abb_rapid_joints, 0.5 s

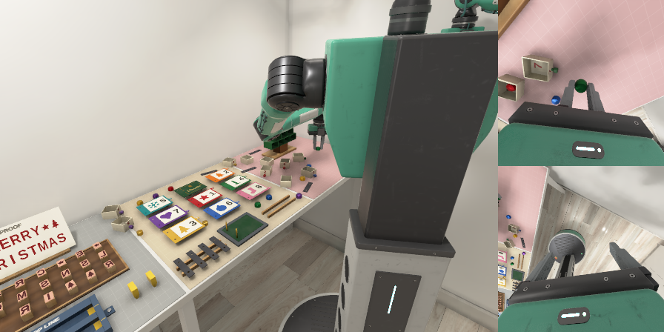R joints 129 58 -108 112 -65 98 -128, 492 -305 1244, 0 0 -100, 0 -100 0, 110. L joints 55 17 -57 67 51 -94 49, 694 131 844, 0 1 -100, 17 -99 -1, 25. Torso joints 698. Base. Camera -631 201 1366, 88 20 -43, 20 -98 -6
T_ROB_R: MoveAbsJ [129.3,58.4,-107.5,112.0,-65.4,97.8,-127.8], vmax, fine, tool0;
T_ROB_R: g_MoveTo 110.0;
T_ROB_L: MoveAbsJ [54.9,17.1,-57.4,67.2,51.0,-93.8,48.6], vmax, fine, tool0;
T_ROB_L: g_MoveTo 24.5;
Set_torso [697.8];
Set_base [0.0,0.0,0.0];

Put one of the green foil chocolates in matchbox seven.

T_ROB_R: MoveAbsJ [129.2,58.5,-107.5,112.0,-65.5,97.8,-127.9], vmax, fine, tool0;
T_ROB_L: MoveAbsJ [51.3,27.3,-54.8,73.2,52.9,-92.9,42.0], vmax, fine, tool0;
T_ROB_L: g_MoveTo 22.8;
Set_base [-0.1,0.0,0.0];
